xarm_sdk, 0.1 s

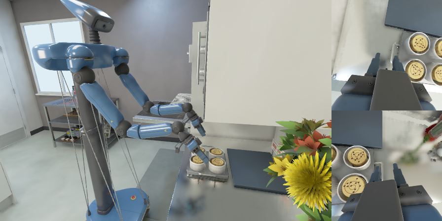R 745 -239 142, 70 -14 -70, 12 -94 31, 36. L 722 106 134, 54 1 -84, 2 -100 0, 38. Base. Camera 739 -1030 663, -24 92 -30, 97 24 -2
right.set_servo_cartesian([745.3, -239.3, 142.4, 156.0, -39.9, 23.5])
right.set_gripper_position(330)
left.set_servo_cartesian([722.1, 106.3, 134.0, 179.9, -32.4, 0.9])
left.set_gripper_position(343)
base.move(0.0, 0.0, 0.0)

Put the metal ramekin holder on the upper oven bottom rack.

right.set_servo_cartesian([756.1, -237.8, 116.6, 170.6, -37.9, 9.6])
left.set_servo_cartesian([744.1, 89.6, 113.3, 179.6, -33.5, 0.9])
base.move(0.0, -0.1, 0.0)
